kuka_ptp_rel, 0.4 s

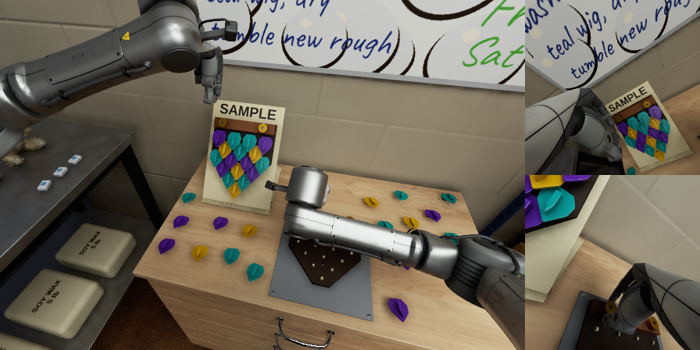R joints 47 29 -66 109 18 -102 98, 612 -77 44, -1 0 -100, 92 -40 -1, 13, tips 15 30 135, 16 69 135, 7 48 67, -11 46 60. L joints 74 55 -48 119 61 -97 71, 654 162 362, 0 0 -100, -100 0 0, 5, tips 17 -35 122, 19 -66 124, 7 -47 80, -11 -44 71. Torso joints 730. Base. Camera 138 8 633, 72 7 -69, 9 -100 0

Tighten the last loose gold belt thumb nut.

R: PTP_REL {A1 1.37, A2 10.13, A3 -3.26, A4 5.17, A5 4.24, A6 22.94, A7 -21.18}
R: GRIP(16.4)
R: SET_thumb({thumb_x -0.6, thumb_y -4.1, thumb_z 0.1})
R: SET_index({index_x 0.0, index_y 4.3, index_z -0.1})
L: PTP_REL {A1 0.13, A2 0.01, A3 0.06, A4 0.07, A5 0.11, A6 -0.14, A7 0.07}
L: GRIP(4.7)
SET_torso({t1 -0.9})
